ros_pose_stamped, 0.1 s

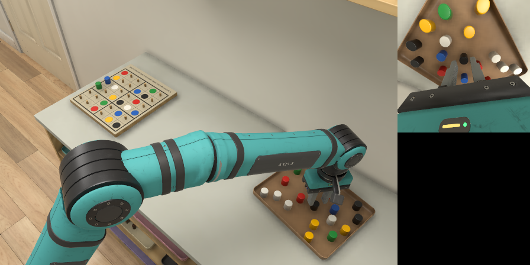R 899 -69 48, 0 0 -100, -95 32 0, 30. Camera 364 -394 886, 31 61 -73, 89 -45 0
pose: {position: {x: 0.8992, y: -0.0694, z: 0.0478}, orientation: {x: 0.585, y: -0.811, z: 0.001, w: 0.001}}
gripper: {position: 0.0297}

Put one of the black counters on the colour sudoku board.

pose: {position: {x: 0.8996, y: -0.0681, z: 0.0293}, orientation: {x: 0.585, y: -0.811, z: 0.001, w: 0.001}}
